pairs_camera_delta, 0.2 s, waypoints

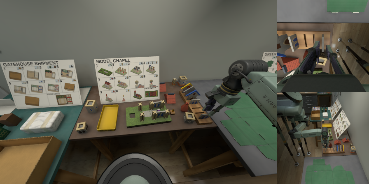R 381 101 493, 0 73 68, 9 68 -73, 19. Base. Head -5 43. Camera 1346, 0 -73 -68

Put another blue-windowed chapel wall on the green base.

position x=+0 y=+1 z=+1 rotation rx=+0.0 ry=+0.1 rz=-0.1 | base forward=+0 left=+0 turn_left=+0.0
